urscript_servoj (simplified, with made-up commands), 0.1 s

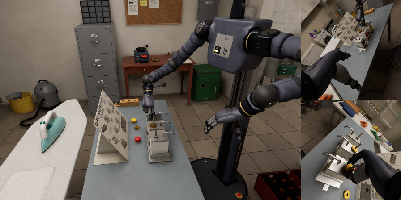R joints 24 32 -39 88 -116 61 137, 498 -135 148, 0 0 -100, 37 93 0, 25, tips 14 27 124, 24 66 125, 7 67 125, -10 40 59, -21 40 53. L joints 74 91 -91 109 114 -46 -51, 419 381 327, 0 0 -100, -57 82 0, 96, tips 15 12 123, 21 -106 124, 4 -106 125, -13 -107 122, -28 -104 102. Torso joints 935. Base. Camera 934 838 807, -36 -81 -46, -91 41 -2
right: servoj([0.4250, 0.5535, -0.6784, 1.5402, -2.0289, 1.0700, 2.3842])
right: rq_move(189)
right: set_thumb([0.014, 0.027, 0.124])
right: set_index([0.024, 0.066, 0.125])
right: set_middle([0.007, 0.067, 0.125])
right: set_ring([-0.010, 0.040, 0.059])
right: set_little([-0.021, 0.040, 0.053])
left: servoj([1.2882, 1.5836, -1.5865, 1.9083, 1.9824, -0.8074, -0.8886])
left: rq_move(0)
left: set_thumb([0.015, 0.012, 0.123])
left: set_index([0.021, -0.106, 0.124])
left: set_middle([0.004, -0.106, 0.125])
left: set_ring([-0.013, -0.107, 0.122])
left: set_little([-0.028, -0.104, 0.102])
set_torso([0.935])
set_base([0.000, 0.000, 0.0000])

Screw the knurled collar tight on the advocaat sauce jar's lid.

right: servoj([0.3330, 0.5411, -0.6268, 1.6391, -2.2674, 1.0047, 2.7288])
right: rq_move(229)
right: set_thumb([0.019, 0.064, 0.107])
right: set_index([0.021, 0.047, 0.118])
right: set_middle([0.006, 0.048, 0.116])
right: set_ring([-0.010, 0.041, 0.058])
right: set_little([-0.021, 0.040, 0.052])
left: servoj([1.2893, 1.5819, -1.5854, 1.9069, 1.9818, -0.8095, -0.8868])
set_base([0.000, 0.000, -0.0003])
